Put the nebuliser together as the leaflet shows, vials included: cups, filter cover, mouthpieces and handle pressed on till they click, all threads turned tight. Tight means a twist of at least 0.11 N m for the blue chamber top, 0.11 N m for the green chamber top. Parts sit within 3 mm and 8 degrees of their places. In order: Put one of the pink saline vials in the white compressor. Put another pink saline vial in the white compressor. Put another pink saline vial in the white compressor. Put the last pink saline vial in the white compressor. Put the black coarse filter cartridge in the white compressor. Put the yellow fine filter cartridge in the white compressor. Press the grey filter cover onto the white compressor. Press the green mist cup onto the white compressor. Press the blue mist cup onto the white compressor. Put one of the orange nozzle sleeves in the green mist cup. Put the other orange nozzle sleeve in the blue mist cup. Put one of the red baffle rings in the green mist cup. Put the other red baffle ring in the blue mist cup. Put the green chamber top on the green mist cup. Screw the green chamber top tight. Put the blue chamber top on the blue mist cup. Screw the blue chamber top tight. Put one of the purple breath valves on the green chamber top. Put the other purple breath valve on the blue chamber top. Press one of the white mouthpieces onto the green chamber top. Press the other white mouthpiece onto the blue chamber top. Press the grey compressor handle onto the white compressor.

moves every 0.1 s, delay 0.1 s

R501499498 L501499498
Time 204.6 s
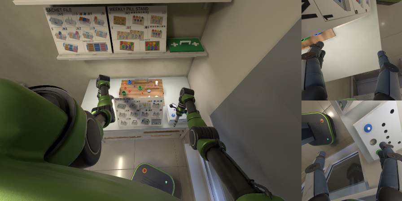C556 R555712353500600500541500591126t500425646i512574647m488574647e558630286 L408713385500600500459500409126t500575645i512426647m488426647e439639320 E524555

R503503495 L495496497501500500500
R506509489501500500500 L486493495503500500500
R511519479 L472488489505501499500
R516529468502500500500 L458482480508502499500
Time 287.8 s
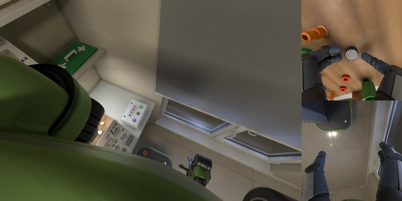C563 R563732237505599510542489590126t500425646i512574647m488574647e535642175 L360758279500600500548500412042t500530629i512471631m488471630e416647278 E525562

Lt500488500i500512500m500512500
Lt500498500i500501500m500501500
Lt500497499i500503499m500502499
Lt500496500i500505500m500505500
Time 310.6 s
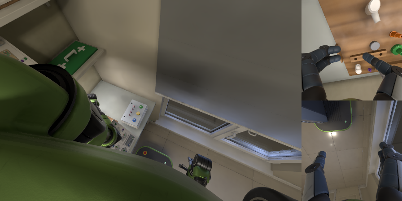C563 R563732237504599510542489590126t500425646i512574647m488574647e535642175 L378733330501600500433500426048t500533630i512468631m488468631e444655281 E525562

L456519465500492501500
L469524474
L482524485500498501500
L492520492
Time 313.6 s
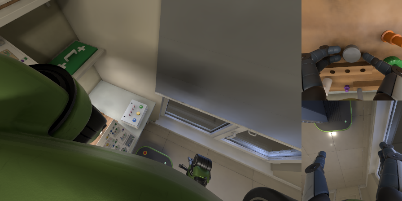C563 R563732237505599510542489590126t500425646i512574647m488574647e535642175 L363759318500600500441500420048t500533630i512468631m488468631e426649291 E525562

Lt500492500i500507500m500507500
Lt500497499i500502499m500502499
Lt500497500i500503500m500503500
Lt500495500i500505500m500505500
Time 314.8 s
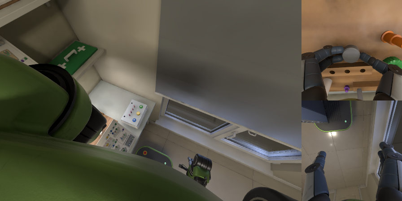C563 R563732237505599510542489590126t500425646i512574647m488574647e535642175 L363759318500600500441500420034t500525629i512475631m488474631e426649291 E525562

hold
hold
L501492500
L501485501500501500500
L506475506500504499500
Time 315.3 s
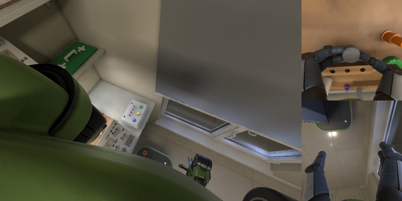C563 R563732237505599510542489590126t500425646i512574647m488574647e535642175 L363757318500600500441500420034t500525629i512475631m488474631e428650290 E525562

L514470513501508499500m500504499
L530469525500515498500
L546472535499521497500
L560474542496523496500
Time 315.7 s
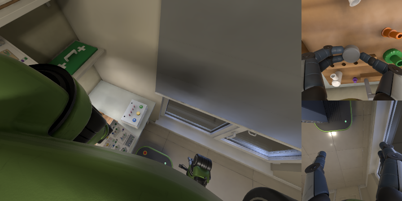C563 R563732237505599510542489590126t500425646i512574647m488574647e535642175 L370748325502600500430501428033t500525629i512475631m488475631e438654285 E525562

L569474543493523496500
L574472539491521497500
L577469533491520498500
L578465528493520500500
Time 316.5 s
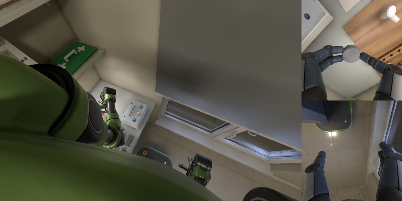C563 R563732237505599510542489590126t500425646i512574647m488574647e535642175 L417727345498599488404495472033t500525629i512475631m488475631e454657274 E525562

L584478515512524496500
L586489512512517494500
L586497507511509492500
L584503500507499492500
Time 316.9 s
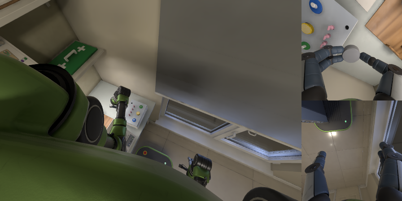C562 R563732237505599510542489590126t500425646i512574647m488574647e535642175 L444722350501600501400501493033t500525629i512475631m488475631e455657266 E525562

L579507492503491494500
L568511486499486499500
L555514483497483502500
L538520484496485504500
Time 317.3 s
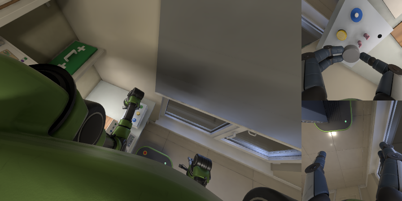C563 R563732237505599510542489590126t500425646i512574647m488574647e534642175 L467725347503600503402504481033t500525629i512475631m488475631e455657268 E525562

L523524489497489503500
L511524493
L504521497
L501514498
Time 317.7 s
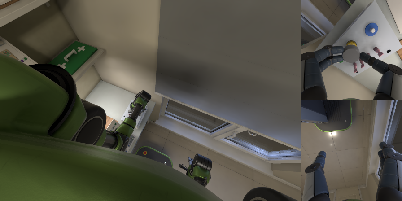C563 R563732237504599510542489590126t500425646i512574647m488574647e534642175 L473732344500600500404500472033t500525629i512475631m488475631e457657271 E525562

L500508499
hold
hold
hold
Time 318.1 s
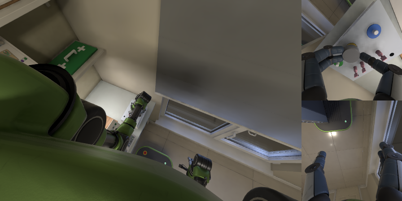C563 R563732237504599510542489590126t500425646i512574647m488574647e534642175 L473734344501600500404501472033t500525629i512475631m488475631e457657272 E525562

hold
hold
hold
L499500499
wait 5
L499500500499500501500
L499502500499500502500
L499504500499500503500
L499505500
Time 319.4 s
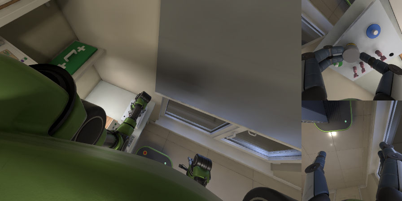C563 R563732237504599510542489590126t500425646i512574647m488574647e534642175 L473734344499600499404499472033t500525629i512475631m488475631e457657273 E525562

L499506500
L500506500
L500506500
L500507499
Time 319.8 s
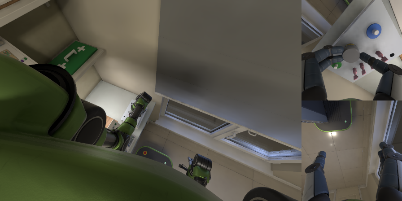C563 R563732237504599510542489590126t500425646i512574647m488574647e534642175 L473736344498600499404497472033t500525629i512475631m488475631e458657273 E525562

L500506499
L500505499
L500504500
L500504500
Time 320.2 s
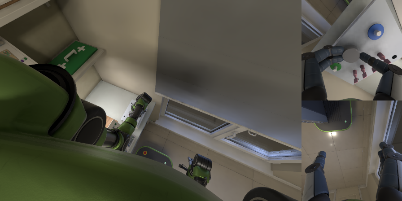C563 R563732237504599510542489590126t500425646i512574647m488574647e534642175 L473738344498600499404498472033t500525629i512475631m488475631e458657274 E525562

hold
hold
hold
Lt500494498i500504499m500504499
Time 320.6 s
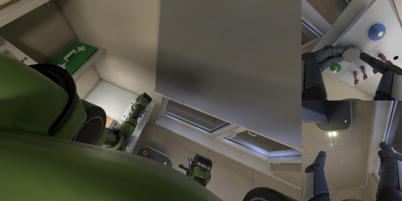C563 R563732237504599510542489590126t500425646i512574647m488574647e534642175 L473739344498600499404498472033t500525629i512475631m488475631e458657274 E525562

Lt500488495i500509497m500509497
Lt500482490i500513494m500513494
Lt500482489i500515493m500514494
L499501499t500483490
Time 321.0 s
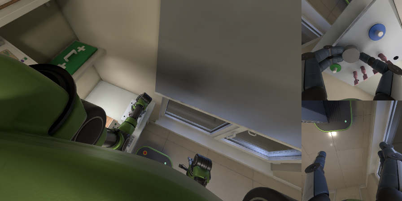C563 R563732237504599510542489590126t500425646i512574647m488574647e534642175 L473739344498600499404498472031t500523628i512475631m488475630e458657274 E525562

L499502499t500484492m500515494
L500504499
L500507499
L500510499
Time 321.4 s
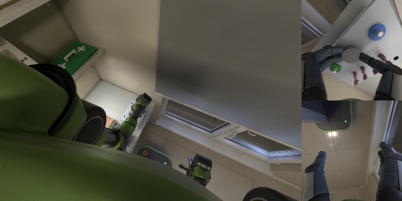C562 R563732237504599510542489590126t500425646i512574647m488574647e534642175 L473740344498600499404498472031t500523627i512475630m488475630e458657275 E525562

L499511499
L499512499
L499512499t500482491i500515495
hold
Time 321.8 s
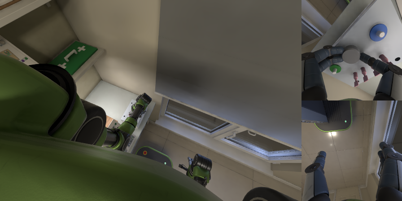C562 R563732238504599510542489590126t500425646i512574647m488574647e534642176 L473741345499600500404499472032t500524628i512475629m488476629e458657276 E525562

L499508499
L499505499
L499502499
L499500500
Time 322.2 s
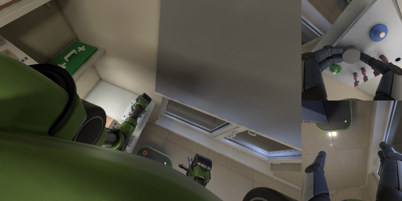C562 R563732238504599510542489590126t500425646i512574647m488574647e534642176 L473740344499600500404499472032t500524628i512475629m488475629e458657275 E525562

L499499500
L499498500
L499497500
hold
hold
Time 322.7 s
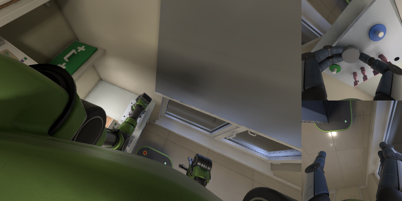C563 R563732237504599510542489590126t500425646i512574647m488574647e534642175 L473740344498600499404498472031t500523628i512475631m488475631e458657274 E525562

L500498500
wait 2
L500499500t500491496i500509497m500508497
L500500500t500499500i500501500m500501500
Lt500501500i500498500m500499500
Lt500502499i500497500m500497500
Lt500503499i500496500m500496500
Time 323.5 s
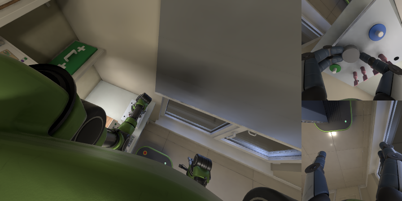C562 R563732237504599510542489590126t500425646i512574647m488574647e534642175 L473740344498600499404498472035t500526629i512473631m488473631e458657274 E525562

hold
Lt500502500
Lt500502500
Lt500502501
Lt500502501
hold
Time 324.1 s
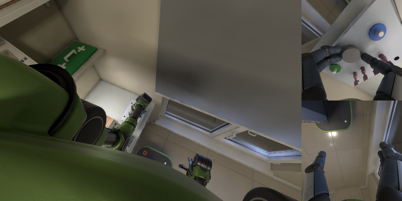C563 R563732237504599510542489590126t500425646i512574647m488574647e534642175 L473740344498600499404497472042t500530629i512470631m488470631e458657274 E525562

hold
L500491499
L500481499t500503500i500498500m500498500
L499468499502501499500
L497460500504503498500
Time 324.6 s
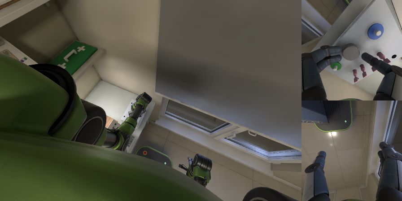C563 R563732237504599510542489590126t500425646i512574647m488574647e534642175 L473735344498600500404498472046t500532629i512469631m488469631e457657272 E525562

L487459505504503498500
L475464512
L457473522499499501500
L441481529496497502500
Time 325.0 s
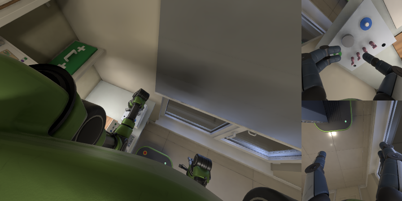C562 R563732238504599510542489590126t500425646i512574647m488574647e534642175 L466723347500600503403500474047t500533629i512469631m488468631e456657270 E525562

L429489533496497502500
L422494532
L418499528
L415502523
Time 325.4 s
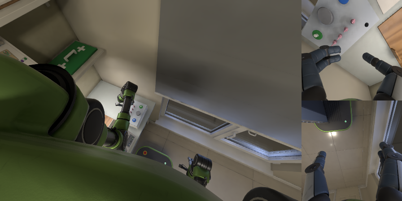C563 R563732237504599510542489590126t500425646i512574647m488574647e534642175 L443721357499600499404499472047t500533629i512468631m488468631e456656277 E525562

L414504517
L413505510
L413506500500498501500
L415506490500495501500
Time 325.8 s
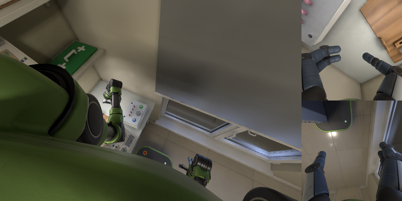C563 R563732237504599510542489590126t500425646i512574647m488574647e535642175 L415722362499600499404499471047t500533629i512468631m488468631e452655284 E525562

L421506479500486501500
L428506469501477501500
L436505458501468501500
L443506448501462501500
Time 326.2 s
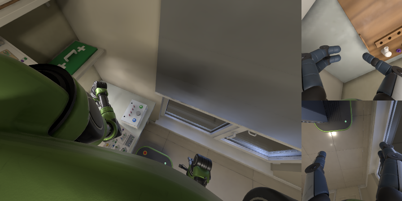C563 R563732237504599510542489590126t500425646i512574647m488574647e535642175 L391724354500600499412499452047t500533629i512468631m488468631e446654287 E525562

L451505438500459501500
L457506430500459500500
L464505424500460500500
L470505419500462500500
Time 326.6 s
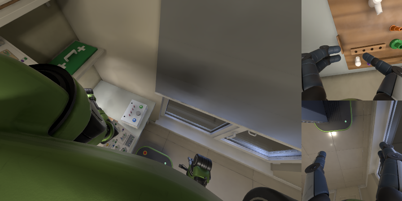C563 R563732237505599510542489590126t500425646i512574647m488574647e535642175 L376726333501600500442500419047t500533629i512468631m488468631e442654284 E525562

L477505416500464501500
L482504415500467501500
L488504418500473500500
L492505423500479500500
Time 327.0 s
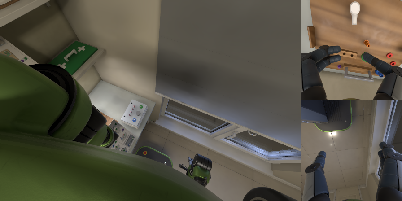C563 R563732237505599510542489590126t500425646i512574647m488574647e535642175 L369728307500600501476501403047t500533629i512468631m488468631e443656276 E525562

L495508433499487500500
L497511444499492501500
L499515460
L500516474
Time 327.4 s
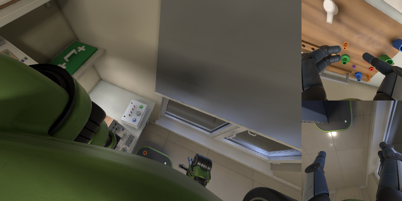C562 R563732237505599510542489590126t500425646i512574647m488574647e535642175 L367731288500600501488501401047t500533629i512468631m488468631e447656272 E525562

L500513487
hold
hold
L501500499
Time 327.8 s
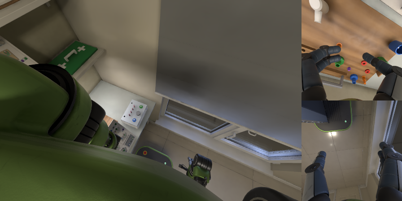C563 R563732237505599510542489590126t500425646i512574647m488574647e535642175 L367734284500600500488500401047t500533629i512468631m488468631e447656272 E525562

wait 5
L501499500
hold
hold
B499500500
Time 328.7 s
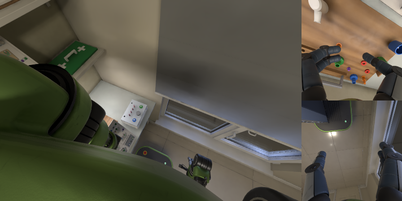C563 R563732237505599510542489590126t500425646i512574647m488574647e535642175 L367734284500600500488500401047t500533629i512468631m488468631e447656271 E525562

B492500500
B479501500
B465501500
L498500495 B454502499
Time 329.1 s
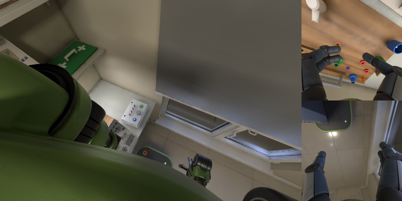C563 R562732236504600509542490590126t500425646i512574647m488574647e532642170 L366734282500600499488499401047t500533629i512468631m488468631e444656266 E525562

B448502499
B446502499
B451501500
B460501500
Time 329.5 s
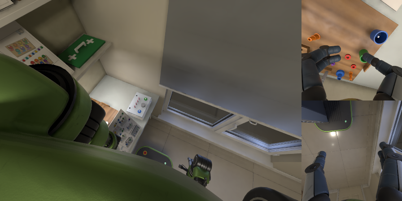C562 R563732238505599510542489590126t500425646i512574647m488574647e535642175 L368734285500600501488501401047t500533629i512468631m488468631e447656271 E525562

B473501500
B487501500
hold
hold
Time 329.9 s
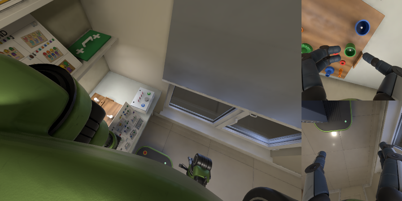C562 R564732239505599510542489590126t500425646i512574647m488574647e536643178 L368734286500600501488501401047t500533629i512468631m488468631e448656274 E525562

hold
hold
hold
hold
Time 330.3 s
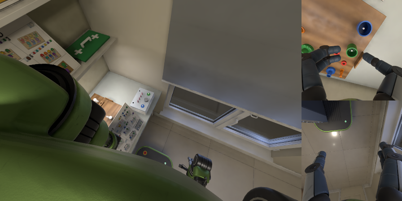C563 R563732237504599510542489590126t500425646i512574647m488574647e534642174 L367734284500600500488500401047t500533629i512468631m488468631e447656271 E525562

hold
hold
hold
hold
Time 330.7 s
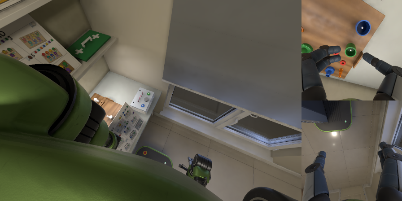C562 R563732237505599510542489590126t500425646i512574647m488574647e535642175 L367734284500600500488500401047t500533629i512468631m488468631e447656272 E525562

hold
hold
hold
hold
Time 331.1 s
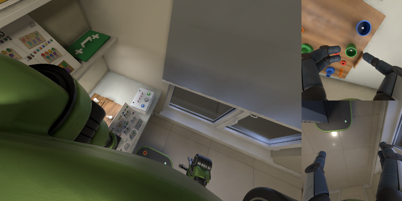C562 R563732237505599510542489590126t500425646i512574647m488574647e535642175 L367734284500600500488500401047t500533629i512468631m488468631e447656272 E525562

L492501500
L483504501
L479512501500499500500
L480520501
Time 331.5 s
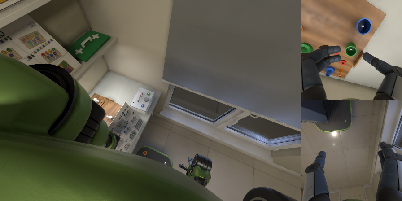C562 R563732237504599510542489590126t500425646i512574647m488574647e535642175 L364735284500600500488500401047t500533629i512468631m488468631e443656273 E525562

L487522500
L493519500
L498512500
L501507500
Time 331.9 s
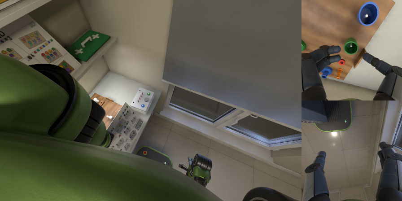C563 R563732237505599510542489590126t500425646i512574647m488574647e535642175 L360742285500600500489500401047t500533629i512468631m488468631e438655275 E525562

L501502500
hold
hold
L500505500
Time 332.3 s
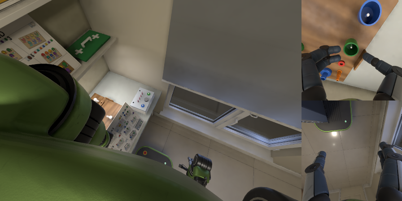C562 R563732237505599510542489590126t500425646i512574647m488574647e535642175 L360743285500600500489500401047t500533629i512468631m488468631e437655275 E525562

L501511500
L501517500
L501520500
L501519500
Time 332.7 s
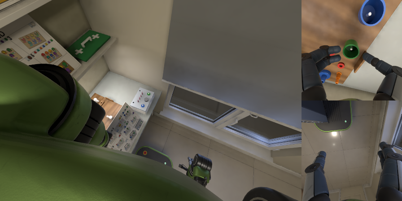C562 R563732237505599510542489590126t500425646i512574647m488574647e535642175 L360748285500600500489500401047t500533629i512468631m488468631e435654276 E525562

L501514500
L501508500
hold
hold
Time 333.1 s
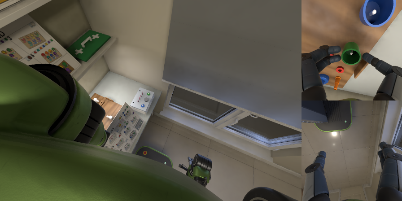C563 R563732237505599510542489590126t500425646i512574647m488574647e535642175 L360751285500600500489500401047t500533629i512468631m488468631e433654276 E525562

Lt500496501i500504500m500504500
Lt500490501i500505500m500505500
Lt500495500i500505500m500505500
Lt500495500i500505500m500505500
